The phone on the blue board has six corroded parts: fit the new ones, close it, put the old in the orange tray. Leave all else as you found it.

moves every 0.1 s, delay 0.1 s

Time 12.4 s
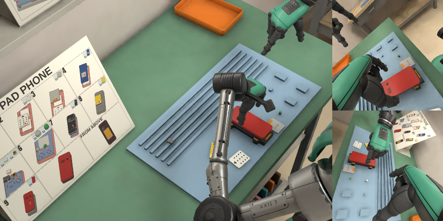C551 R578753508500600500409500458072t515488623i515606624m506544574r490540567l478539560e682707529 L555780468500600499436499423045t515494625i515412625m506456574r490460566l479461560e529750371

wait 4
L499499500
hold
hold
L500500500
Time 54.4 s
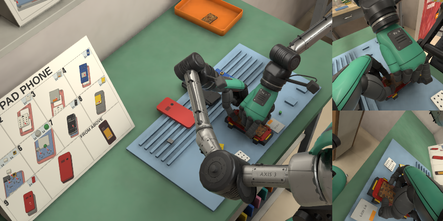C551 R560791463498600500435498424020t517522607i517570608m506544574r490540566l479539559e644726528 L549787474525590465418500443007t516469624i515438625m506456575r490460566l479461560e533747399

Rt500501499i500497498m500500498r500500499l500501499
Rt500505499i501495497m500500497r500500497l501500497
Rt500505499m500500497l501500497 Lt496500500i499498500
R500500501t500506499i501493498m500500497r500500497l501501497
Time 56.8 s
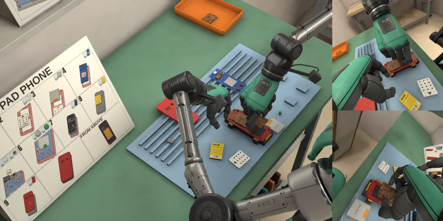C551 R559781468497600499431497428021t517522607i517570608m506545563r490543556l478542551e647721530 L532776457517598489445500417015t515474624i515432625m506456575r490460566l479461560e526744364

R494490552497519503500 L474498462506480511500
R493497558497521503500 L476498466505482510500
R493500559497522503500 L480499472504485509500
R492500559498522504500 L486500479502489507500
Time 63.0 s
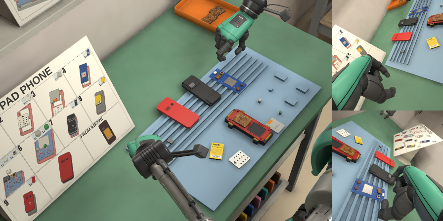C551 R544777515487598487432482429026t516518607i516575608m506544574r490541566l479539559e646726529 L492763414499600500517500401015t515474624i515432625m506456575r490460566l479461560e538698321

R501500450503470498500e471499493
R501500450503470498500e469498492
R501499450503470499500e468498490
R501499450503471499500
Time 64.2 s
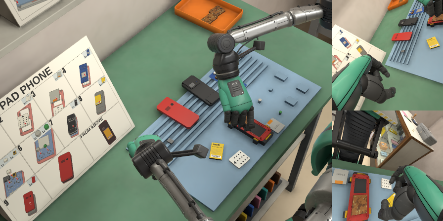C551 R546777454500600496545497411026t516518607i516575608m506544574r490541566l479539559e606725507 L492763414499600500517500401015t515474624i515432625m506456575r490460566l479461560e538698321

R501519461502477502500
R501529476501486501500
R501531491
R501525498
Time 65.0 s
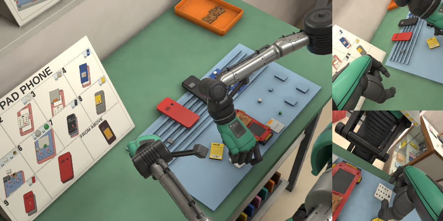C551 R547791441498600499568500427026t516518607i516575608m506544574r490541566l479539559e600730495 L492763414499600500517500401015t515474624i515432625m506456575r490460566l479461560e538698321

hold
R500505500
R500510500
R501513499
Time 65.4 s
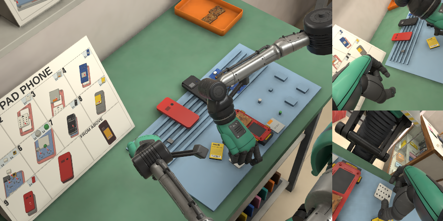C551 R547793441498600499568500427026t516518607i516575608m506544574r490541566l479539559e600731495 L492763414499600500517500401015t515474624i515432625m506456575r490460566l479461560e538698321

R500511499
R500507500
hold
hold
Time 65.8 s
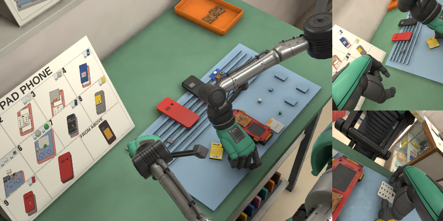C551 R547796440498600499568500427026t516518607i516575608m506544574r490541566l479539559e600733494 L492763414499600500517500401015t515474624i515432625m506456575r490460566l479461560e538698321

Rt500503500i500497500
Rt501505500i501495500
Ri501495500
Ri501495500
Rt500497500i500499500
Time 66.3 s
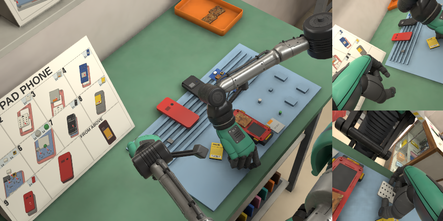C551 R547796441498600499568500427020t517522607i517571608m506544574r490541566l479539559e600733494 L492763414499600500517500401015t515474624i515432625m506456575r490460566l479461560e538698321

Rt499499499i500497499m500500499r500500499
Rt499501498m500500497r500500497l500500498
R500497500t500503499i501496499
R500494500m500500497r500500497l500500497e499494502
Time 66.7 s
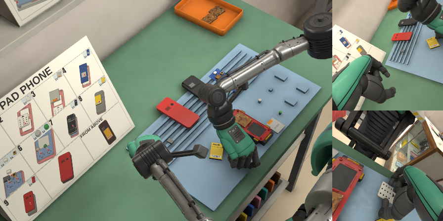C551 R547796441498600499568500427021t516521606i517570608m506544571r490541563l479539558e600733494 L492763414499600500517500401015t515474624i515432625m506456575r490460566l479461560e538698321

R500492500m500500497r500500497
R500493500m500500497l500500498
R501495500m500500497r500501498l500501498
hold
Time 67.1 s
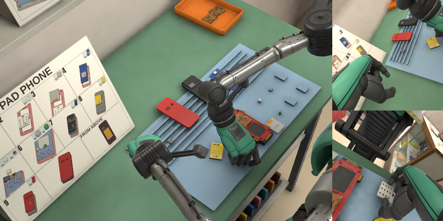C551 R547794440498600499568500427020t517522607i517570608m506544568r490541561l479540555e600731495 L492763414499600500517500401015t515474624i515432625m506456575r490460566l479461560e538698321

hold
hold
R500493500
R500485500500501500500
R501477503500505500500
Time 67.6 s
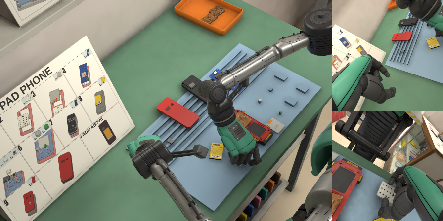C551 R547792441498600499568500427020t517522607i517570608m506544567r490541560l478540554e600730496 L492763414499600500517500401015t515474624i515432625m506456575r490460566l479461560e538698321

R504475506500511500500
R507480511500520500500
R509489514500526499500e525497532
R510496516500529499500
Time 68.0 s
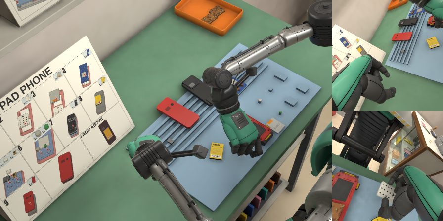C551 R549783444498600499552500415020t517522607i517570608m506544567r490541560l478540554e606728505 L492763414499600500517500401015t515474624i515432625m506456575r490460566l479461560e538698321

R510499516500530500500
R510500515499530500500
R510500515499530500500
R510500515500530500500e535496524
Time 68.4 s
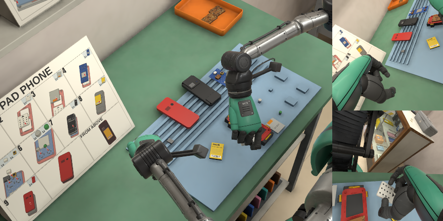C551 R552783450499600499514499401020t517522607i517570608m506544567r490541560l478540554e620729517 L492763414499600500517500401015t515474624i515432625m506456575r490460566l479461560e538698321

R509500516500530500500
R509500516500530500500
R510501516500530500500
R510501515500528500500
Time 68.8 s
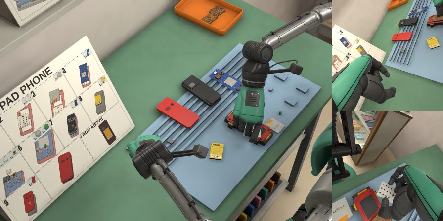C551 R556783457498600499472499404020t517522607i517570608m506544567r490541560l478540554e633727525 L492763414499600500517500401015t515474624i515432625m506456575r490460566l479461560e538698321

R509502514500527500500
R507506513500524500500
R506510511500520500500e520497506
R504513506500512500500
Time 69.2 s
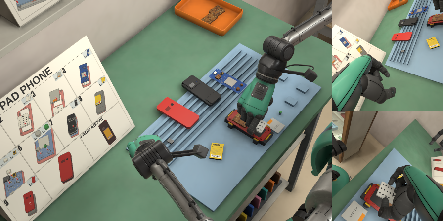C551 R559784463498600499441498420020t517522607i517570608m506544567r490541560l478540554e644726528 L492763414499600500517500401015t515474624i515432625m506456575r490460566l479461560e538698321

R502513502
R500510500
hold
hold
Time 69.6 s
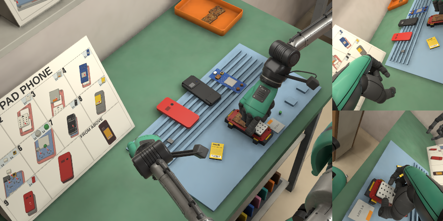C551 R560789464498600499435498424020t517522607i517570608m506544567r490541560l478540554e644727528 L492763414499600500517500401015t515474624i515432625m506456575r490460566l479461560e538698321

hold
R501503500t500503499i500494498r500500499l500500499
R500507500t500505498i501492497m500501498r500501498l500501498
R500509500t500506498
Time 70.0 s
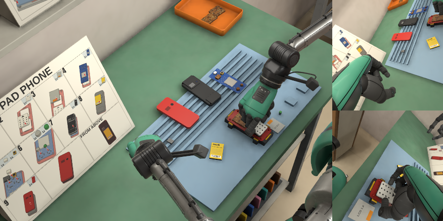C551 R560790464498600499435498424020t517522607i517570608m506544566r490542559l478541553e644727528 L492763414499600500517500401015t515474624i515432625m506456575r490460566l479461560e538698321

R500507500500500501500m500500497r500501498l500501498
R500506500m500500498r499501498
R501507500i501492497
R501507500
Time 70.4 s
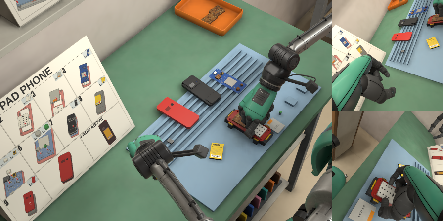C551 R560792464497600499435498424021t517522607i517570607m506545563r490543557l478542552e645728528 L492763414499600500517500401015t515474624i515432625m506456575r490460566l479461560e538698321

hold
R500503500 L499500500
R500500500t500505499i501494498
Rt500502500i500498500
R500500500t500499500i500501500
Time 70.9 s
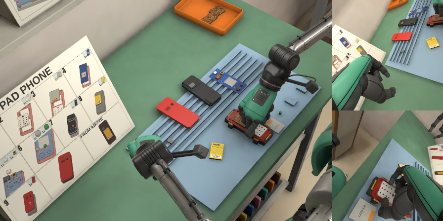C551 R560792464498600500435498424021t517522607i517570607m506545563r490543557l478542551e645728528 L492763414499600500517500401015t515474624i515432625m506456575r490460566l479461560e538698321

Rt500498500
Rt500497500i500502500
Rt500497500i500503500
Rt499498500i499504500m500500502r500499501l500499501
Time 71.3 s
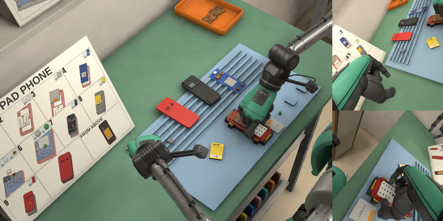C551 R560792464498600499435498424025t517519607i517572607m506545563r490543557l478542551e645728528 L492763414499600500517500401015t515474624i515432625m506456575r490460566l479461560e538698321

Rm500499505r500498503l501499504
Ri499502500m500498507r500499503l500499504
Rm500499507r500499506l500499502
Rm500500505l501498503
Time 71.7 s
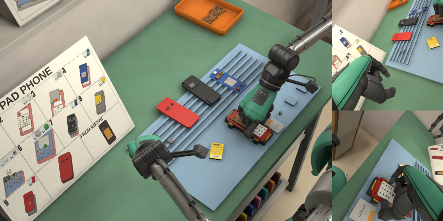C551 R560792464498600499435498424026t516518607i516575607m506543570r490541560l478540555e645728528 L492763414499600500517500401015t515474624i515432625m506456575r490460566l479461560e538698321

Rm500501503r500499505
Rm500501502r500500502l501500504
Rr500500502l500500502
R501497500m500500501 L503500502500502501500t500496500i500505500
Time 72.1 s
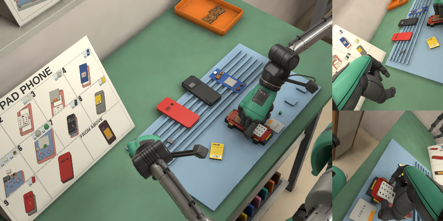C551 R560792464498600499435498424027t516518607i516575607m506544574r490540565l479539559e645728528 L492763414499600500517500401015t515474624i515432625m506456575r490460566l479461560e538698321

R501492500l500500501 L509501505500505502500
R500486500 L517502509500510503500t500496500i500505500
R499481500 L526504513499515505500
R494480505t500501500 L534505517500520506500t501494498i501507498m500500498r500500498l500499498
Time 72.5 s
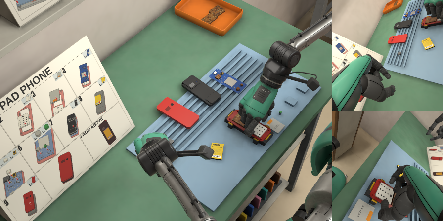C551 R560787464497600499435498424027t516518607i516575607m506544574r490540566l478539560e645726528 L498764418495600500505500400008t515470624i515437626m506456575r490460566l479461560e538699321

R484483514 L540507520500524507500t500501500i500501500m500501500r500500499l500500499
R477491520 L544508522501526508500t500497499i500504499m500500499
R475500522500499499500 L545508523502527508500t500495499i501506498m500500497r500499498l500500498
R482508516e489501497 L545507523504527508500t500502500i500499500m500500501r500500501l500500501
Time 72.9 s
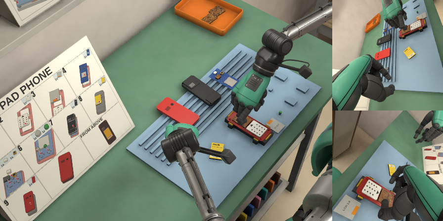C551 R552783470498600499435498424026t516519607i516575607m506544574r490540566l478539560e641725528 L514767426485599504470499405002t515466623i516442624m506456573r490460565l479461559e536708323

R491512508e494502498 L545507523504527508500t500502501i499495501
R498510502 L545507522505527508500m500500502
L545507522505528507500t500501501e494536516
R500501500 L545508522506528506500
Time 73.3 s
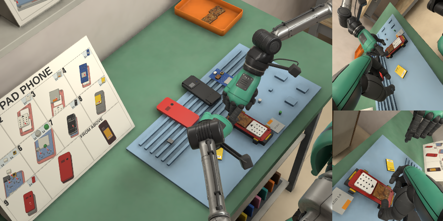C551 R550787472498600499436499423026t516519607i516575607m506544574r490540566l478539560e639726527 L531770436478596517437499422006t515468624i515438625m506456574r490460566l479461560e533722328

L544508522506527505500
L544509522507527505500
L543509522508527505500
L540513522507523504500
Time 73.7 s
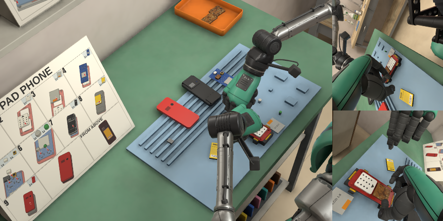C551 R550787472498600500436499423026t516519607i516575607m506544574r490540566l478539560e639726527 L549774446480592534413499451007t515469624i515438625m506456574r490460566l479461560e532736338

L533519523505516502500
L526521525503509500500
L520516526
L516510523
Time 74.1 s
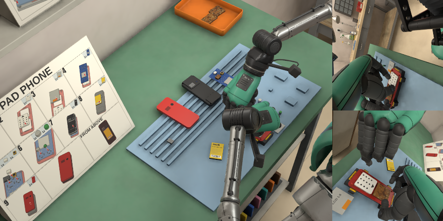C551 R550787472498600500436499423026t516519607i516575607m506544574r490540566l478539560e639726527 L560781456485590541406500466007t515469624i515438625m506456574r490460566l479461560e534748349

L512506518
L508504511
L503502505
hold
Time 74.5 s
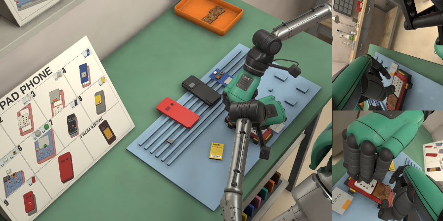C551 R550787472498600500436498423026t516519607i516575607m506544574r490540566l478539560e639726527 L564783461485590541406500465007t515469624i515438625m506456574r490460566l479461560e534752355

hold
hold
R500505500500501501500 L500503500
R501510500 L499507500
R501513500500501500500 L499510500
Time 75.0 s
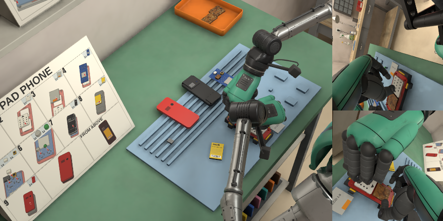C551 R550788472498600499435498424026t516519607i516575607m506544574r490540566l478539560e640727527 L563784461485590541406500465007t515469624i515438625m506456574r490460566l479461560e535752355

R500511501 L499510500500500501500
L500509500
R500502500 L500508500
hold
